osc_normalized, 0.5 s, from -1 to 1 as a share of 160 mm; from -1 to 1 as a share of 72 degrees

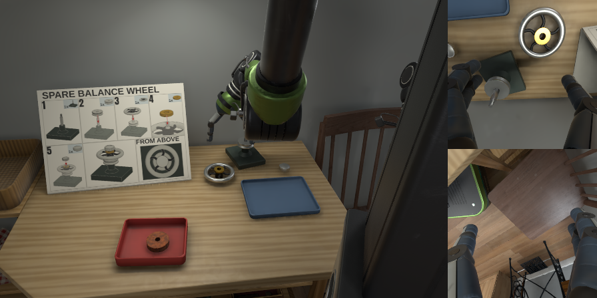R 566 -20 120, 0 0 -100, 100 0 0, 126, tips 0 -75 146, 12 74 147, -12 74 147. L 516 456 119, 1 -1 -100, -34 94 -2, 114, tips 0 66 146, 12 -65 147, -12 -65 147. Base. Camera -331 151 640, 79 31 -53, 37 -93 2

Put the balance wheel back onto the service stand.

[0.000, 0.000, 0.000, 0.000, 0.000, 0.000, -1.00, 0.000, 0.000, 0.000, 0.000, 0.000, 0.000, 0.000, 0.000, 0.000, -0.228, 0.065, -0.249, 0.008, 0.008, 0.034, -0.81, 0.000, 0.000, 0.000, 0.000, 0.000, 0.000, 0.000, 0.000, 0.000, 0.000, 0.000, 0.000]
